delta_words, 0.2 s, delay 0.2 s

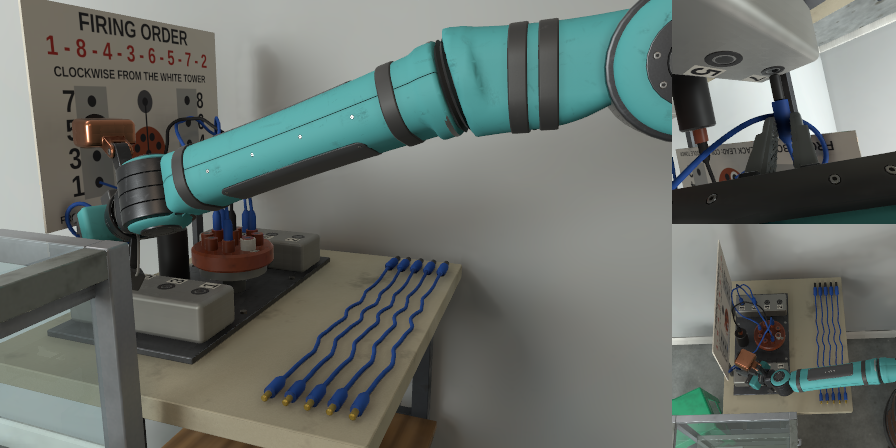R -350 211 805, -61 42 67, -75 0 -67, 15. Camera 1142, 0 22 97, 100 0 0

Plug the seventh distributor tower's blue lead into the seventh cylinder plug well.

R left 1 down 9 away 1 tipaway 0 close 15
